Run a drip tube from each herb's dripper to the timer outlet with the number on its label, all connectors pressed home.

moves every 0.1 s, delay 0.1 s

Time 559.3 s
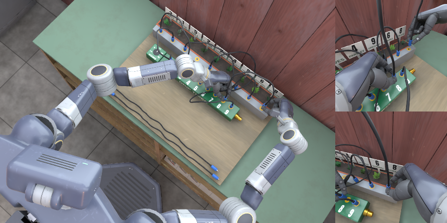C574 R600808348455582536563500577001t515536624i516559626m506545563r490543557l478542552e560777247 L562815360529581450414500449001t515465625i516442626m507455564r490457556l478458551e446780362

R498505499499500494500 L497505500503500500500
R497506499 L497506499
R498505500 L498506500t501489497i502511496
R499505500 L498506500t501488496i502513495
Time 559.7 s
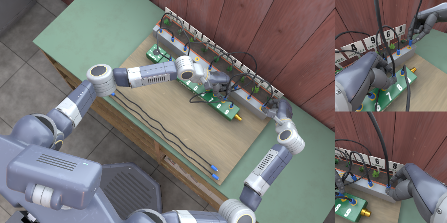C574 R600810348460584536563497578001t515536624i516559626m506545563r490543557l478542552e559778246 L562817360529583452414501449001t515465625i516442626m507455564r490457556l478458551e445781362

R499504500 L498505500t502486496i503515495
R498503500 L498505500t502484494i503516494m499500500
R498503500 L498506500t502482494i503517494
R499503500t501510497i502489496 Lt502480493i503519492
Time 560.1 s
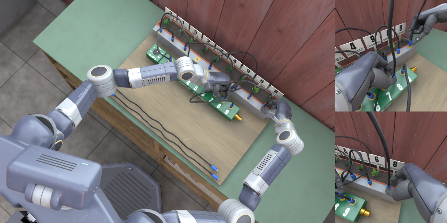C574 R600812348460584536563497577001t515536624i516559626m506545563r490543557l478542552e559779246 L562818360529583453414501449001t515465625i517443626m507455563r490457556l478458551e446782361

Rt501512496i502488495r500500499 Lt502481493
Rt501513496i503486495l500500499
Rt501515495i503485495m500500499
Rt501517494i503484494
